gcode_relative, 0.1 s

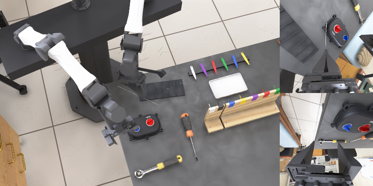R 651 -108 878, 64 16 -75, -7 99 14, 75. L 521 37 872, 46 -22 -86, 58 -66 48, 0. Camera 1100 -267 2271, -38 19 -90, 45 89 0

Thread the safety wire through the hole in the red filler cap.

T2 G91 G1 X-0.2 Y-10.0 Z-2.3 A-1.9 B-0.9 C-3.3 S0.0
